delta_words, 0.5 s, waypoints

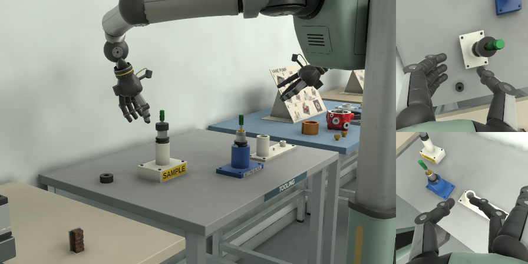R 315 269 1742, -74 67 3, 4 0 100, 28, tips 0 -23 144, 23 103 129, 0 22 146, -23 102 130. L -188 311 1571, 28 94 21, 60 0 -80, 58, tips 0 39 145, 23 -37 147, 0 -37 147, -23 -37 146. Base. Camera 1369, 0 22 97, 100 0 0

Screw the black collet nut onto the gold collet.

R right 0 close 1t500500500i500500500m500500500r500499501 L left 53 down 79 away 7 tipnear 9 cw 9 tipleft 15 open 1t500500500i500500499m500500499r500500500 B500500500
